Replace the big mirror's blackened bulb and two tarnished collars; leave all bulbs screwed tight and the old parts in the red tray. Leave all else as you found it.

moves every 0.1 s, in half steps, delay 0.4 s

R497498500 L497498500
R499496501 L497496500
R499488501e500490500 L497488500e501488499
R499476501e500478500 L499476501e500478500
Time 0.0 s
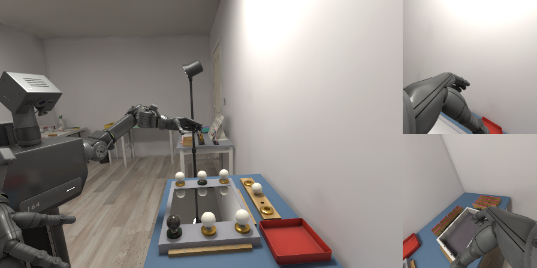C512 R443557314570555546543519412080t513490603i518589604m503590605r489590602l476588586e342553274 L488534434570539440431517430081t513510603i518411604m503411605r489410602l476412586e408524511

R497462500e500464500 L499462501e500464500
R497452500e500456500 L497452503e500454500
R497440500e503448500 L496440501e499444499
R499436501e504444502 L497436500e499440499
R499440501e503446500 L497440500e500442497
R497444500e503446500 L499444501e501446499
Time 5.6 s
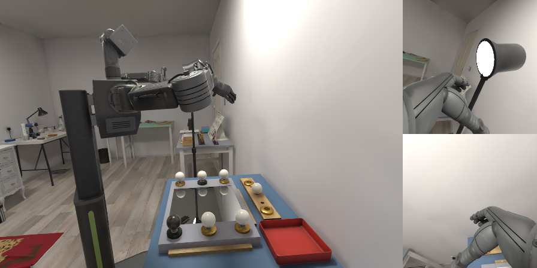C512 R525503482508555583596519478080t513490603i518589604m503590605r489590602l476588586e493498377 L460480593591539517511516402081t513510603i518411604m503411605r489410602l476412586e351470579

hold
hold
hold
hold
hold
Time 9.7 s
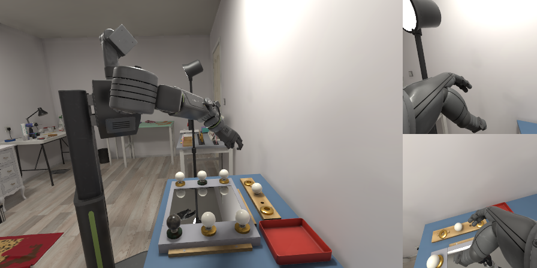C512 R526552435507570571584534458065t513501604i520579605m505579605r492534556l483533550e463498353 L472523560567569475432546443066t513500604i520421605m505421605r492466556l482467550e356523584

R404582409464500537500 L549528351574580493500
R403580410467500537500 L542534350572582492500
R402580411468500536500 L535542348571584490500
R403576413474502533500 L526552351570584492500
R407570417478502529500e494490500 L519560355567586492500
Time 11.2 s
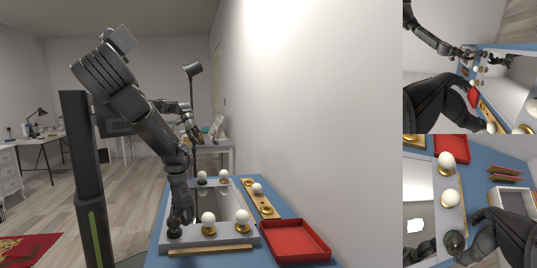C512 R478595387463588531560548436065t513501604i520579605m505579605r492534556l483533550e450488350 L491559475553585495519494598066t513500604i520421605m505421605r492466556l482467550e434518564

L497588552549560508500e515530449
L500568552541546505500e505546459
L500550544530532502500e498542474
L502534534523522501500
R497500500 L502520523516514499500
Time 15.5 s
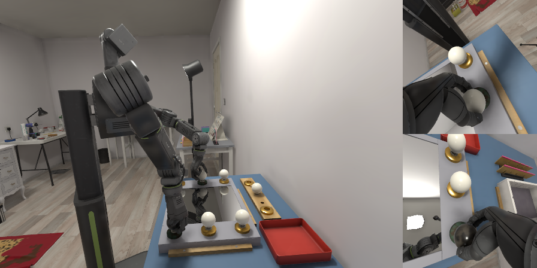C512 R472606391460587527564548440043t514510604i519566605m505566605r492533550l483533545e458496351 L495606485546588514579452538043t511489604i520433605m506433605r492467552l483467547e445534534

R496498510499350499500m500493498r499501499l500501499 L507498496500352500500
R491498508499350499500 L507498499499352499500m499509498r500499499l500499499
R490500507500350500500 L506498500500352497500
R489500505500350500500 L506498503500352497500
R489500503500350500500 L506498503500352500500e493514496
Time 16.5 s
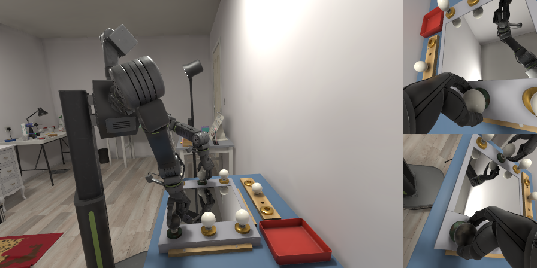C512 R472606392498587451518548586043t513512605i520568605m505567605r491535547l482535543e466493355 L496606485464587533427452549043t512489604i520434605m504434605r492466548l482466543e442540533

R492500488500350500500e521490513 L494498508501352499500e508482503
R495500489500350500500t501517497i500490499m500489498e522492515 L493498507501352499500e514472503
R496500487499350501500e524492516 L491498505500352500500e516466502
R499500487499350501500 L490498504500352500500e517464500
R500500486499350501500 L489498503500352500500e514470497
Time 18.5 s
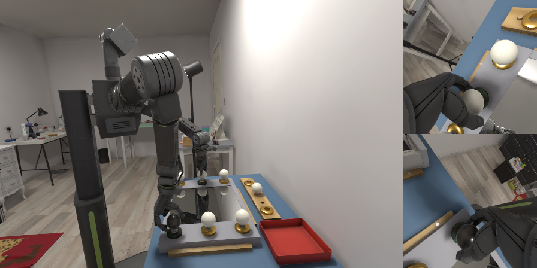C512 R472606390547587514413548488056t511505604i520574605m505574605r492534549l482533544e474489360 L496606486480588456478452415057t511495604i520426606m505426606r492466549l482466545e446530534

R503500509501642501500r500500502 L497500491500642500500r500500502l500500501
R506500506501642501500r500500502 L496500490501640499500l500500501e492520497
R507500504501642499500l501500501 L495500491499640499500l500500501e496512498
R507498502501640499500r500500502 L493498493499642499500e493516498
R507498502501640499500 L492498494500642500500e493510498
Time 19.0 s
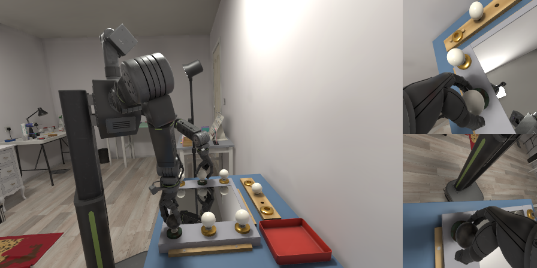C512 R472606391536587467446548568057t512504604i520574605m505574605r492534553l482533549e470490357 L496606485452587494416452476058t512496604i520425606m505426606r492466554l482467549e445533534

R507498499500642500500 L489498494500642500500
R506498497500642500500 L487500495500642500500e497508497
R504498496500642500500 L489498500500642500500e496506498
R503498494501642499500 L487498501500642500500
R503498494501642499500e480510491 L487498504500642500500
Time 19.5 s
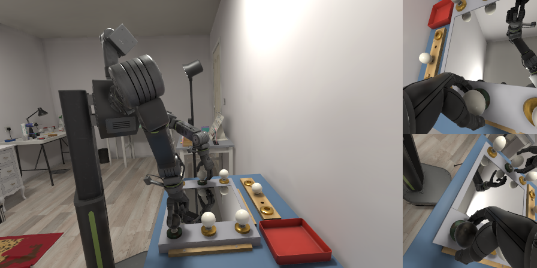C512 R472606391486588454539548579057t512504604i520574605m505574605r492534556l482533550e464493354 L495606485474587541443452566058t512496604i520425606m505426606r492466555l482467550e443537534

R500500492500642500500 L489498505500642500500
R500500492500640500500 L490498507500642500500
R497498491500640500500 L491498508500640500500
R495498491499640499500 L491500508500640500500
R493498493499642499500e486508494 L496500510499640501500
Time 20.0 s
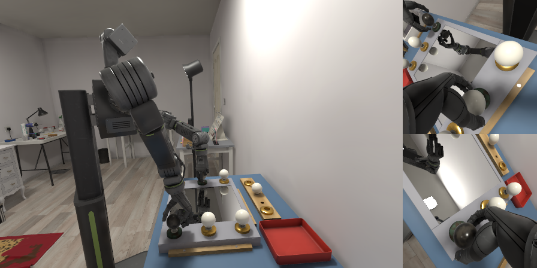C512 R472606391454588485586548516057t512504604i520574605m505574605r492534556l482533550e461494352 L495606485518587545519452585058t513496604i520425606m505426606r492466555l482467550e443537534

R490500493499638499500t500503500i500497500m500497500e482510493 L496500510501638501500t500497500i500502500m500503500e511480495
R492500494500622500500t500509500i500492500m500492500 L498498510501624501500t500491500i500508500m500508500e511478495
R492498497500600500500t500502500i500499500m500497500 L498498507500602500500t500489500i500511500m500511500e510480496
R494498497500564500500t501506500i500498500m500498500r500500499 L498498504500566500500t500497500i500501500m500501500
Rt502512499i499497500m500497499r500500497l500500498 Lt500492500i500502500m500503499r500500499l500500499
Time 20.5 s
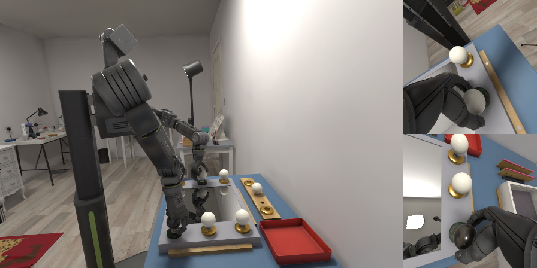C512 R472606390463588531558548434057t512504604i520574605m505574605r492534556l482533550e458495351 L495606485548588508583452528058t512496604i520425606m505426606r492466555l482467550e444535535

R497500500500510500500t502519498i499492500m500494499 Lt501485498i499504499m500506498r500500497l501500498
Lt501481497i499508499m500508498
R499500499t502520497i500492499m500492499r500500498l501500498 Ll501499498
Rr500500498 Lt501481496i500509499m500510498r500500498l501500498
R499500499499484499500t502520497r500500498l501500498 L497498500500484500500r500500498l500500498
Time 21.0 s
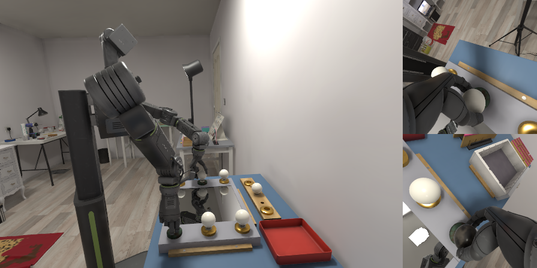C512 R472606391486588546513548413044t512510604i519567605m505567604r492534553l482533548e455497350 L495606486544588481585452478045t513489605i520432605m505432605r492466554l482467549e446531534

R501500501499458499500r500500498l500500498 L496498498500458500500r500500498l500500498
R504500502500424500500r500500498 L496498496500424500500
R506500503500392500500r500500498l500500498 L496498493500394500500r500500498l500500498
R506500506500372500500 L497498491500374500500
R504500507499360499500 L499498490500364500500e493514498
R503498509499358499500t500521497r500501499l500501499 L500498492499360499500t502481497r500499498l500499499e496512498
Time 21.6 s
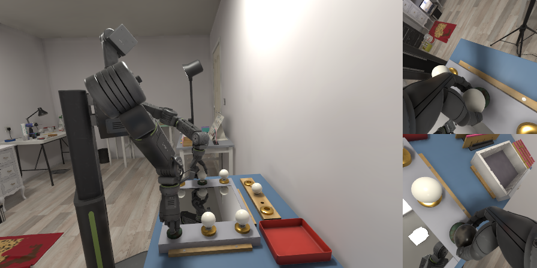C512 R472606391483588545519548414043t513510605i520566605m505566605r492534551l483533546e455497350 L495606485546588485586452485043t512488604i520432605m505433605r492466551l482467546e446532534

R500498508499356499500 L503498492499358499500
R497500508500358500500 L504498493499358499500
R494500508500356500500 L504498493499358499500
R494500508500358500500t499520496i499492499r499501499l500501499 L504498496500358500500
R493500507501356499500 L506496497499358499500t503480497r500499499l500499500e496510498
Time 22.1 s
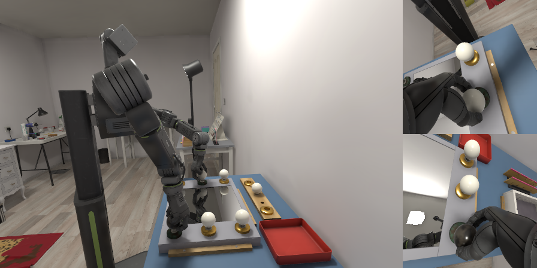C512 R472605391453588511581548467043t514510605i520566605m505566605r492534548l482534544e459495352 L495606485538587530561452563043t512488604i520433605m505433605r492466548l482466543e444535534

R490500504501358499500 L506498500499360499500
R489500503501356499500 L506498500499360499500
R489500500499358499500e515494507 L506498503499358499500
R489500500500356500500t498517497i499490499m500490498r500501500 L504498504501358499500e500502497
R489500497500358500500 L503498506501358499500e503496497
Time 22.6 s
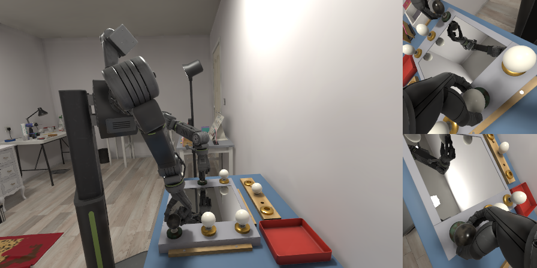C512 R472605392466587466570548552043t514511605i520567605m505567605r491535547l482535543e463493353 L495606485494587548477452584043t512489604i520433605m505433605r492465547l482465543e442538534

R489502494500356500500 L503498506501360499500e508486500
R490500493500358500500 L501498507501360499500e506486500
R492500491500358500500 L498498507501358499500t505480496i499508499r499499500e507486502
R493500490500358500500 L497496508500358500500e507484502
R495502489500356500500 L496498507500358500500e511476503
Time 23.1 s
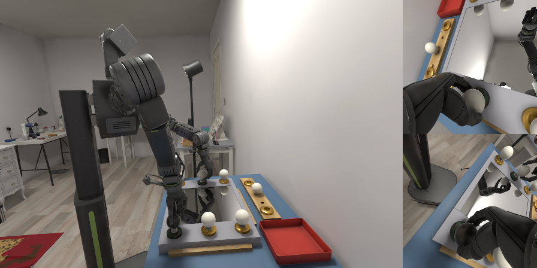C512 R472605392506588452501548588043t513513604i520568605m505568605r491536547l482535542e465492355 L495606485458587524418452532043t512488605i520433605m505433605r492465547l482465543e442539533

R497502489500356500500 L493498507501360499500e516468502
R497500489500356500500 L491498505501360499500e518462502
R500500489500358500500t503517498 L490498504501358499500e517464500
R503500489500358500500 L491498503500358500500e511476497
R504500490500368500500 L490498501500368500500e509484497
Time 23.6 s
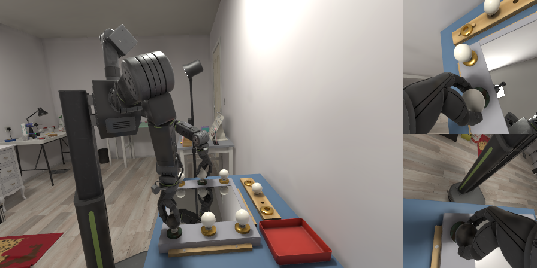C512 R471605391544588480426548547043t511513604i520568605m505568605r491536547l482535542e470489358 L495605486457587476431452447043t513488604i520432605m505433605r491464547l482465543e443536534

R504500493500386500500t504519497i499492499 L492498500501386501500e503496494
R503500494500416500500t502510499i499496499m500495499 L493498498501418501500t501490499i499505500m500505499
R500500497499450499500t500501500i500501500m500501500 L496498498501452501500t499500500i500501500m500500501
R499500499499492499500t499500500 L499498501500494500500t500501500i500499500m500499500
R496500501499536499500t500499500i501502500m500502500 L501498501500536500500t500502500i500499500m500499500
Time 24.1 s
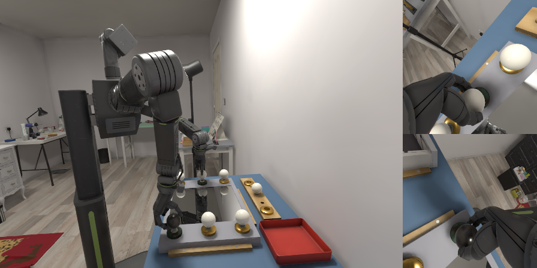C512 R471605391540588527421548462043t510511605i520566605m505567605r491536547l482535542e475488361 L495605486498587452509452413043t513488604i520432605m505432605r491464547l482465543e446530535

R494500506500576500500t500499500i500503500m500503500 L504498502500576500500t501502500i500498500m500498499
R493500507500608500500t501498500i500503500m500503500 L506498500500610500500t501503500i500497500m500498500e503496497
R493498510501628499500t502495500i500506500m500505500r500498502l500499503 L506498500500630500500t500506500i500495500m500494500r500501503l500501502
R494498511501638499500t502496500r500499503l500499502 L504498499500638500500i500497500m500496500e496510498
R494498511500642500500r500498506l501498505 L504498496500640500500m500498500r500501506l501502505
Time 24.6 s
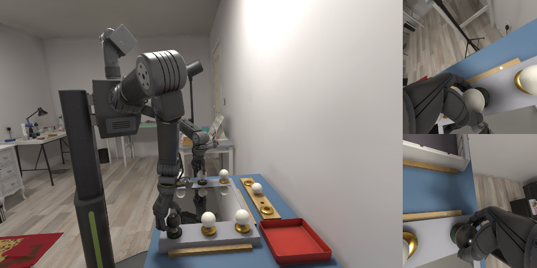C512 R472605390530588538436548440046t509509605i520567605m505569605r491536547l482535542e476487362 L495605486512588454535452419047t513490604i520430605m505430606r491464547l482465543e446531534

R497500511501642501500t501499500m501501500l500499502 L503500494500642500500t500501500r500501504l500500503e492518497
R498500510501642501500t501500500r500500503 L503500492500642500500r500500503l500500503e492520497
R501500510501642499500r500500502l500500501 L502500493500642500500r500500502e490522498
R503498509500642500500r500500502 L500498492499642499500e493518498
R504498507500642500500 L497498491499642499500l501500501
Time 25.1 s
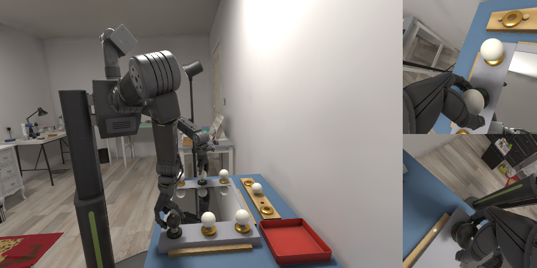C512 R472605391549587501413548512057t511504605i520574605m505574605r491535551l482534545e473489360 L496605486471588461459452422058t513496604i520426605m505425606r491465551l482466546e446531534

R506498506500644500500l500500501 L495498491499642499500r500500501e494512500
R507498504501644499500l500500501 L492500491500642500500e494514497
R507498502501644499500l500500501 L490500493500642500500r500501501l500501501e492518497
R507498499501642499500l501500501 L490498496500642500500
R506500497500642500500l501500501 L489498497500640500500
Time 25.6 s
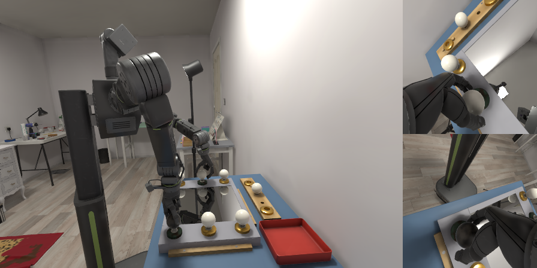C512 R472605391525587459466548581057t512504605i520574605m506574605r491534555l482533548e467491356 L496605485452588505412452495058t513496604i520426605m505426606r491466554l481466549e445534534

R506500497500642500500 L487498498500640500500e496508498
R506500494500642500500l500500501 L489500500500642500500
R504498493501642499500 L487500501500642500500
R500498492501642499500 L490498504500642500500
R499498490500642500500e480508491 L489498505500642500500
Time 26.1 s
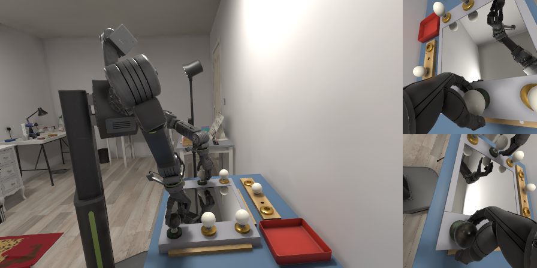C512 R472605391473588460560548565057t512504605i520574605m506574605r491534555l482533549e462493353 L495605485484587546459452577058t513496604i520426605m505426606r491466556l482467550e444536534

R496498490500642500500e480508491 L490498507499642501500
R495498491500642500500e482510493 L491500508499642501500
R493498493499642499500e483512494 L494498511500642500500
R492500494499642499500 L497498511500642500500
R492500494500632500500t500505500i500494500m500494500 L498498510500632500500t500494500i500505500m500506500
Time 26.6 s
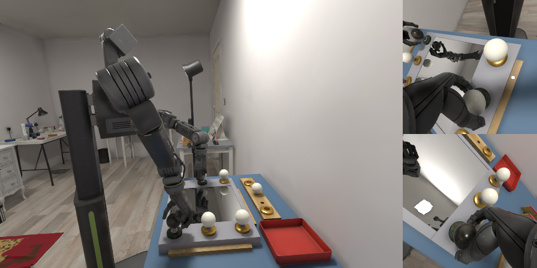C512 R472605391452588498587548491057t512504605i520574605m506574605r491534555l482533550e459494352 L495605485527587540537452579058t513496604i520426605m505426606r491466556l482467550e443536534

R490498496500614500500t500511500i500489500m500489500 L498498507500614500500t500488500i500511500m500511500
R492498497500582500500t500503500i500499500m500499500 L497500506500582500500t500496500i500502500m500502499
R494498500500546500500t501508500i499499500m500499500r500500499l500500499 L497500503500548500500t500491499i500504500m500503499r500500498l501500498
Rt502514499i499497500m500497499r500500497l501500498 Lt500485498i499506499m500505498
Rt502518498i499493500m499493499 Lt501482497i499508499m500507498r500500497
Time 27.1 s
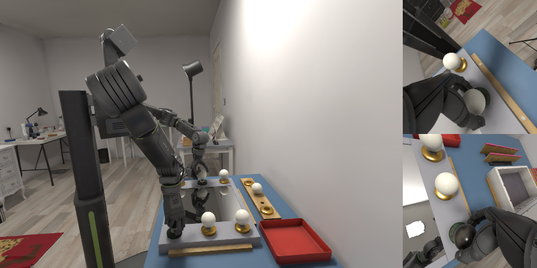C512 R472605390474588540537548420055t512505605i520573605m506573605r491534555l482533550e455496350 L495605485548588498587452509055t513495604i520427605m505427606r491466556l482467550e445533535

R499500499l501500498 L497498500t501481497i499510499m500509499l501500498
Rt502520497i500491499m500491499r500500498l501500498 Lt501481497r500500498
R499500499499494499500m500491498r500500498 L497498500500494500500r500500498l501500498e503494497
R500500500499472499500r500500498l500500498 L496498498500472500500m500508498r500500498l500500498
R503500500500442500500r500500498l500500498 L496498496500442500500r500500498
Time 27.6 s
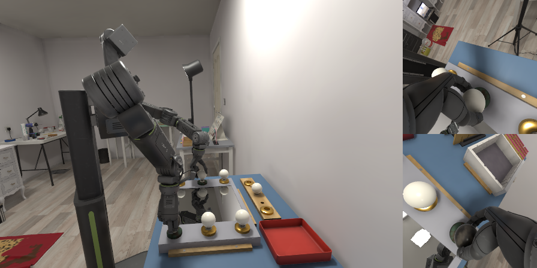C512 R472605391490587548505548413044t512510605i520567606m505567605r491534553l482533548e454496350 L495605486544588480585452476043t513488604i520433605m505433605r491467553l482467548e445532535

R504500502500406500500r500500498e511500506 L496498493500406500500
R506498503500380500500i499493499r500501498l500501498 L497498491500382500500r500499498l500499498
R506498506499364499500 L499498490500366500500
R504500507499358499500 L502498490500360500500e494512497
R501500510499358499500 L503498492500358500500
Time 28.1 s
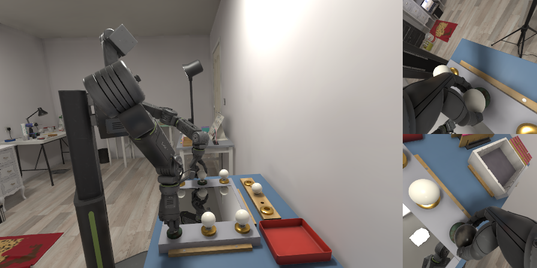C512 R472605391481587545522548415043t512510605i520565606m505566605r492534550l482533545e455496350 L495605485547588489588452493043t513489604i520433605m505433605r492467550l482467545e445532535

R498500510499356499500m500493499r500501499l500501499 L503498492500358500500r500499499l500499499
R497498508499356499500 L504498493500358500500
R494500508500356500500t499520496 L506498494499358499500
R493500507500358500500e513492505 L506498497499358499500
R491500505500358500500e513492505 L507498499499358499500r500499499
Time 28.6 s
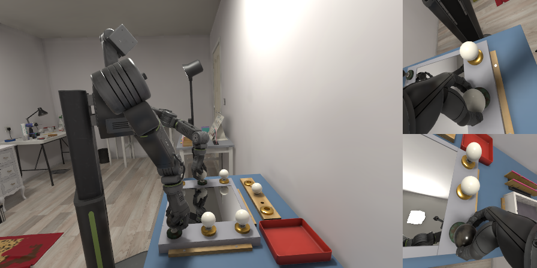C512 R472605391454588515579548462043t513510605i520566606m505566605r492534548l482534544e458495351 L495605485538588529562452563043t513489604i520433605m505433605r492466549l482466544e444535534

R490500504501356499500 L507498502500360500500
R489500503501356499500 L506498503500360500500e496510496
R487500501500356500500t498518497i499490499m500491498r500501499 L504498504501358499500
R487500498500358500500 L503498506501358499500t504480497i499508499e501498501
R489500497500356500500 L501498507501358499500e504492502
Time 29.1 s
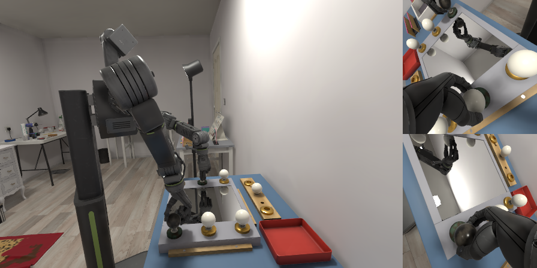C512 R472605392464587468573548548043t513511604i520567606m505567605r492535548l482535543e461493353 L495605485495588548478452585043t512489604i520433605m505433605r492465548l482465543e443538534

R489500494500356500500 L500498508501358499500e508484503
R490500493500356500500 L500498508501358499500e507484502
R490500490500358500500 L497498508501358499500e507486502
R493500490500358500500 L496498507500358500500e510480502
R495500489500356500500 L493498507500358500500e514470503
